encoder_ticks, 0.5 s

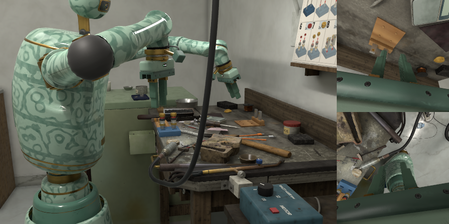R joints 119 64 -83 132 -115 125 56, 385 -255 196, 1 0 -100, -51 -86 0, 32. L joints 116 31 -107 75 -123 86 -134, 693 230 128, 38 12 -92, -40 92 -4, 27. Torso joints 217. Base. Camera 430 -1194 376, -2 98 -22, 100 1 -2
3403,2776,1105,3546,735,3476,2689,32,3369,2396,836,2905,644,3023,526,27,217,0,0,2048

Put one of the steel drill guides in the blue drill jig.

3408,2781,1100,3544,730,3484,2678,32,3266,2205,877,2508,715,2865,227,27,217,0,0,2048
